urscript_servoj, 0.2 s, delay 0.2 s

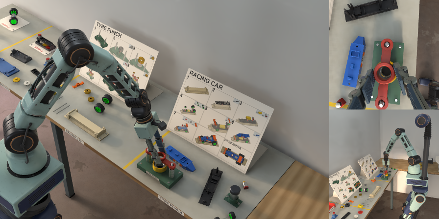R joints 34 32 9 119 -52 24 94, 430 -278 109, 9 -32 -94, -96 -28 0, 43. Torso joints 397. Base. Camera -517 -988 1414, 60 44 -67, 60 -80 2
servoj([0.5930, 0.5555, 0.1498, 2.0819, -0.9119, 0.4168, 1.6359])
rq_move(176)
set_torso([0.397])
set_base([0.000, 0.000, 0.0000])

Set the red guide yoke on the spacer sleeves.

servoj([0.5664, 0.5818, 0.1195, 2.0807, -0.9408, 0.3901, 1.6729])
rq_move(195)
